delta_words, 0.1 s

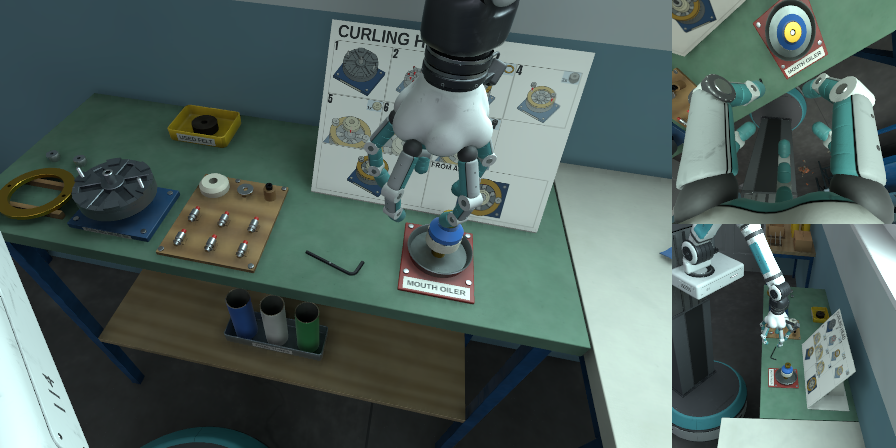R 116 336 355, 1 100 1, -13 1 -99, 79, tips 0 -48 146, 45 -15 146, 28 38 146, -28 39 146, -45 -15 146. Base. Camera 542, 2 75 66, 100 -3 0

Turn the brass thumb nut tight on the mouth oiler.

R left 6 up 3 near 5 tipnear 1 open 1t500500500i501500500m500500500r500500500l500500500
